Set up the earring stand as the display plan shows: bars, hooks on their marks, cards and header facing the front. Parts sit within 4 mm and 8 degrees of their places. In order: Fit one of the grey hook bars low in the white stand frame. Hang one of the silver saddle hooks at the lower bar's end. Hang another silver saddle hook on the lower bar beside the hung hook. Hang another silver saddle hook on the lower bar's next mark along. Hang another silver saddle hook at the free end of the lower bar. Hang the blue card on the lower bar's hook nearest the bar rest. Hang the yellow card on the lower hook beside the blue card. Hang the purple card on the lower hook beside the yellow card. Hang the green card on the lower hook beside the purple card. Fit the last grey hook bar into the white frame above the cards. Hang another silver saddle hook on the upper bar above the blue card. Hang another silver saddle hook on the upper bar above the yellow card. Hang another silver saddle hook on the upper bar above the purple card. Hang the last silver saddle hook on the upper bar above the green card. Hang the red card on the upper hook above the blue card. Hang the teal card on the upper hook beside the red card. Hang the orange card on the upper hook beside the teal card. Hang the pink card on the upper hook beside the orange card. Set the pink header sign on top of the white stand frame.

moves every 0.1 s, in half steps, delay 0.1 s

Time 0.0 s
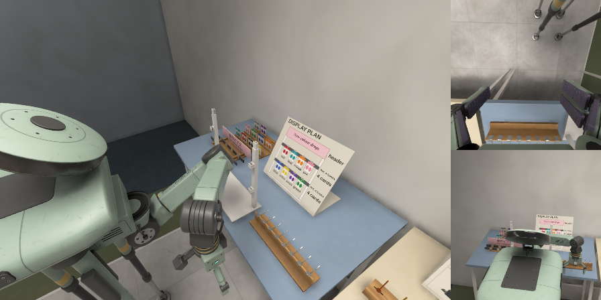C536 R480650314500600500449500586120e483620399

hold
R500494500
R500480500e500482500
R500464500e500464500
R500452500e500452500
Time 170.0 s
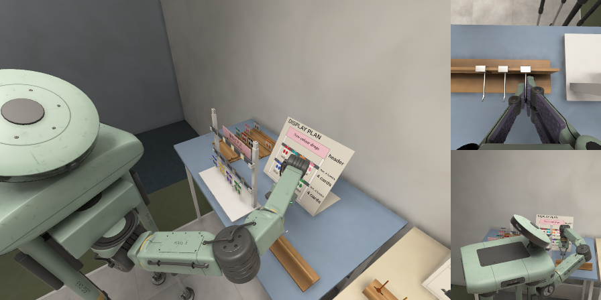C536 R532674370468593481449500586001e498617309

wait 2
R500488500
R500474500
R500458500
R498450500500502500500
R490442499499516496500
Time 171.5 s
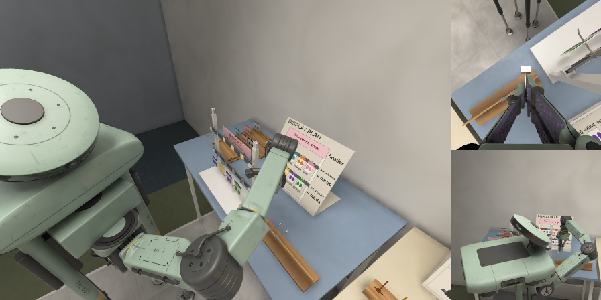C536 R519644369480598501519503598001e484601291

R455440516503570490500e486502472
R454438522503570492500e484490484
R456438528503570494500e488486496
R455438536503570494500e493484507
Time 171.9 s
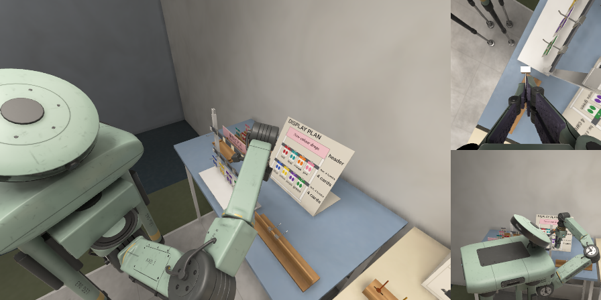C536 R510631372490599511563498578001e481600287

R456438542505570495500e503488519
R457438548505572497500e504482527
R458442553506572499500e507480537
R461446559506570499500e513484548
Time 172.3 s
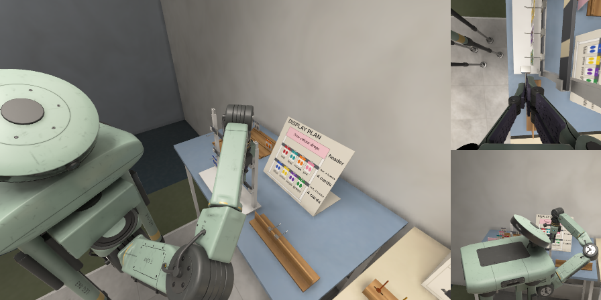C536 R502620380499599516590494543001e481597291

R462452565508572497500e518484557
R464460570508572497500e513478562
R463466574510572497500e513480568
R465474576512572500500e517490577
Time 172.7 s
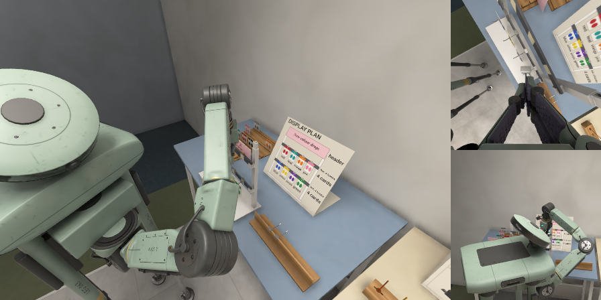C536 R493609394511598518599491488001e484592305

R467482578512570500500e511484578
R466490580514570498500e503480579
R466496582515570496500e504488585
R468502580517568496500e506500590
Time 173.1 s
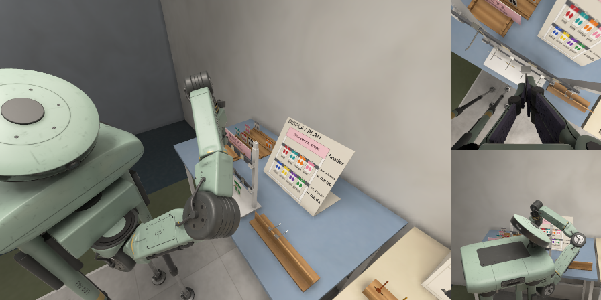C536 R486606411521596519581493441001e486589323

R474508573514560498500e504504585
R480512556512544498500e502502561
R486514538508530499500e501502538
R497520518e504508515
